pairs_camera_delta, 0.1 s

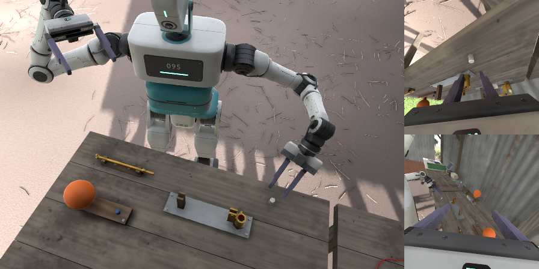R -335 -217 808, 54 82 -17, -77 41 -49, 128. L 270 196 950, -48 83 29, 75 56 -36, 44. Base. Camera 972, 4 -58 -81

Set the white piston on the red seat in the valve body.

R: position x=+0 y=+0 z=+0 | L: position x=+5 y=+11 z=+19 rotation rx=+0.1 ry=-2.3 rz=-3.3 | base forward=+0 left=+0 turn_left=+0.0
